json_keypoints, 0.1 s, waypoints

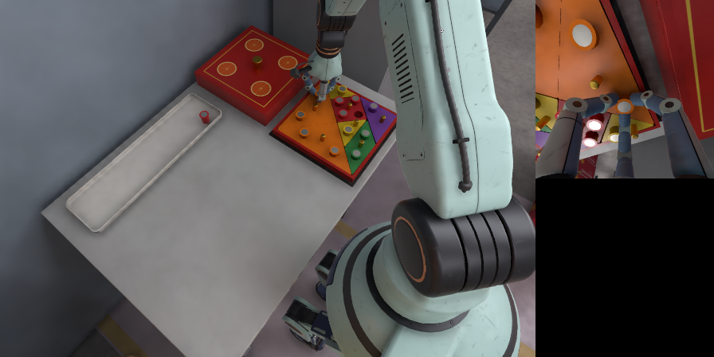R 368 -368 819, 1 0 -100, 57 -82 0, 19, tips 0 -18 145, 15 8 145, -15 9 145. Base. Camera 84 231 1514, 30 -37 -88, -79 -61 -1
{"arm": {"points": [367.3, -368.4, 938.7, 356.7, -352.0, 818.7, 379.0, -384.6, 818.7], "thumb": [0.0, -18.1, 145.2], "index": [15.1, 8.5, 144.9], "middle": [-15.5, 8.8, 144.9]}, "base": [0.0, 0.0, 0.000]}

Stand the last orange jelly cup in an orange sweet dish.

{"arm": {"points": [367.1, -368.4, 942.7, 353.7, -348.1, 822.6, 382.0, -388.5, 822.8], "thumb": [0.0, -22.7, 145.3], "index": [19.0, 11.0, 145.4], "middle": [-19.3, 11.3, 145.3]}, "base": [-0.2, -0.4, 0.000]}
